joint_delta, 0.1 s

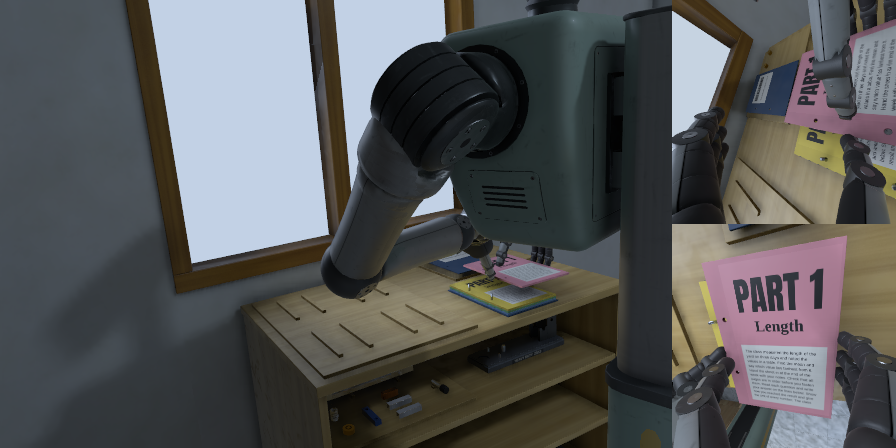R joints 94 97 -114 117 -64 0 -144, 351 -452 77, 10 21 -97, -29 -93 -23, 116, tips 0 -68 145, 23 66 146, 0 66 147, -23 66 147. L joints 44 -7 -91 89 3 -54 87, 429 -354 115, 54 -66 -53, -69 1 -72, 126, tips 0 76 145, 23 -74 147, 0 -74 147, -23 -74 147. Torso joints 747. Base. Camera -289 700 495, 74 -64 -22, -67 -74 -10

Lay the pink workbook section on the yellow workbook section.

R496520505506498505483485t500499500i500493501m500493502r500492502 L497482481493533496500500t500500500 B500500500
